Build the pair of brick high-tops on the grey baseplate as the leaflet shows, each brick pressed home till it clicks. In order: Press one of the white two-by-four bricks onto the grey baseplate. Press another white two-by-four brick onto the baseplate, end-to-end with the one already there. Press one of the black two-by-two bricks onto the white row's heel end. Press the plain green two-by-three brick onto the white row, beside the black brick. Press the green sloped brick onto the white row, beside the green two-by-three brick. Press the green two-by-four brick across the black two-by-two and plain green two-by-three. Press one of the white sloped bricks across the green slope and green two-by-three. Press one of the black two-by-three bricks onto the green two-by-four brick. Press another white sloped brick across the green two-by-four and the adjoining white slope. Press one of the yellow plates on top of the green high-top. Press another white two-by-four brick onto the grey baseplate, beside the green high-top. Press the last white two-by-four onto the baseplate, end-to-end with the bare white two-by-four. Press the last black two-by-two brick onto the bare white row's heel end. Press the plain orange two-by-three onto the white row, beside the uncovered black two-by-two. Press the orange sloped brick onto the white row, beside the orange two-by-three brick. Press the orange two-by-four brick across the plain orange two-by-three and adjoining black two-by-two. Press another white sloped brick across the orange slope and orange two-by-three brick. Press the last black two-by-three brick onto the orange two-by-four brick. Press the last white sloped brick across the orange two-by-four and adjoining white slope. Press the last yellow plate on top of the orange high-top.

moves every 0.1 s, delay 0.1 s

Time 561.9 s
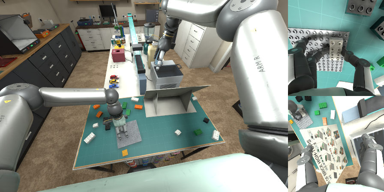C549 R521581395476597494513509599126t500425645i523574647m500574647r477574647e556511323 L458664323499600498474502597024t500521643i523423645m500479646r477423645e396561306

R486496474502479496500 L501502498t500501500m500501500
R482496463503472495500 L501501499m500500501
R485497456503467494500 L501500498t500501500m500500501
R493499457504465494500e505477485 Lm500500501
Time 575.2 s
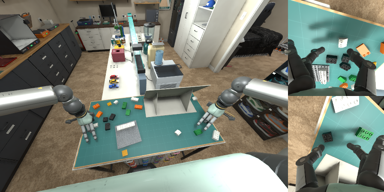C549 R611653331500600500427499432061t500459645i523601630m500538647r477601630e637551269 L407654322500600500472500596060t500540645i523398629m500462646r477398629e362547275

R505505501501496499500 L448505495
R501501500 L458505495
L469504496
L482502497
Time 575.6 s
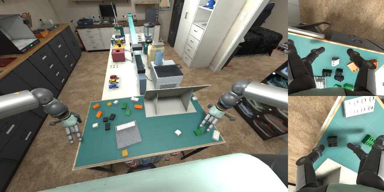C549 R615657332500600500432501427061t500460645i523601630m500538647r477601631e637552270 L386657321500600500472500596060t500540645i523398629m500462646r477398629e357548264

L492500498
hold
hold
L500500499
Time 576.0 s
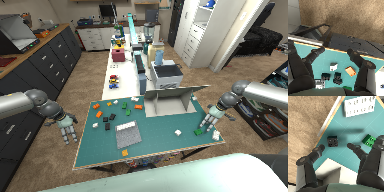C549 R615657332500600501432501427060t500460645i523601630m500538647r477601631e637552270 L381657320500600500472500596060t500540645i523398629m500462646r477398629e355549261

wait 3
R499499499
L501500500
R499499499
L500499499
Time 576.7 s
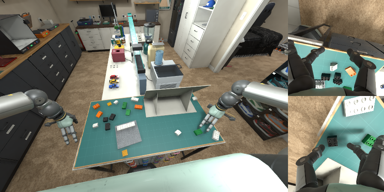C549 R614657332500600501432501427060t500460645i523601630m500538647r477601631e637552270 L381657320500600500472500596060t500540645i523398629m500462646r477398629e355549262

hold
hold
R502499501500499500500
R504499504
R504498504500498501500
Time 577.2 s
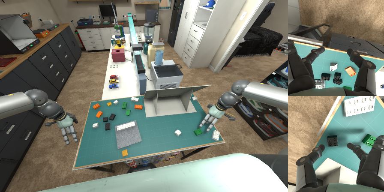C549 R615657333500600500432501427060t500460645i523601630m500538647r477601631e637552270 L381657320500600500472500596060t500540645i523398629m500462646r477398629e355549262

R503498503
R502499501
R501499500
hold
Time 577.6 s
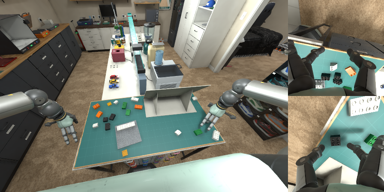C549 R616657334499600500434500425060t500460645i523601630m500538647r477601631e636552271 L381657320500600500472500596060t500540645i523398629m500462646r477398629e355549261

hold
R501504499t500502500m500498500
R501508499t500505500m500495500
R501512499
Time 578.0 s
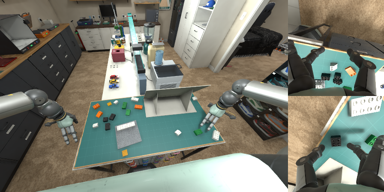C549 R617658334500600500433500425059t500460645i523601630m500537647r477601631e636552272 L381657320500600500472500596060t500540645i523398629m500462646r477398629e356549262

R501514499500499499500t500505500m500495500
R500512499t500505500m500495500e496505507
R500507499500500500500t500505500m500495500e498505504
R500503499t500505500m500495500
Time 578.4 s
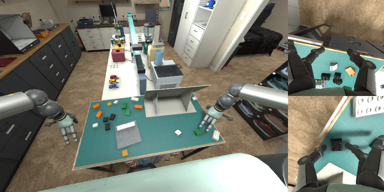C549 R617664334500600500434500425048t500466645i523601630m500531647r477601631e635553274 L381657320500600500472500596060t500540645i523398629m500462646r477398629e355549261

Rt500505500m500495500
Rt500505500m500495500
Rt500505500m500495500
Rt500505500m500495500
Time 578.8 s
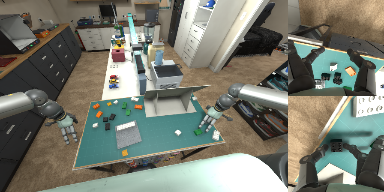C549 R617665335500600500434500425038t500471645i523601630m500526647r477601631e635554274 L381657320500600500472500596060t500540645i523398629m500462646r477398629e355549262

Rt500505500m500495500
Rt500505500m500495500
R499497498t500505500m500495500
R496490498t500506498i500501499m500491497r500501499
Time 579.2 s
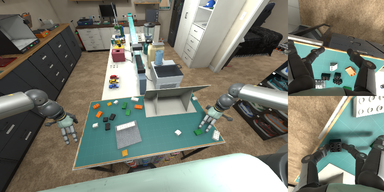C549 R617665334500600500434500425029t500475645i523601630m500522647r477601631e635554274 L381657320500600500472500596060t500540645i523398629m500462646r477398629e355549261

R490483498500498500500t500518493i500498501m500473488r500498501
R473480497500495500500t500528486i500495504m500458475r500495504
R456481495500492500500t500531485i500493505m500456472r500493505
R445483496500490500500t500531485i500494504m500455472r500495504
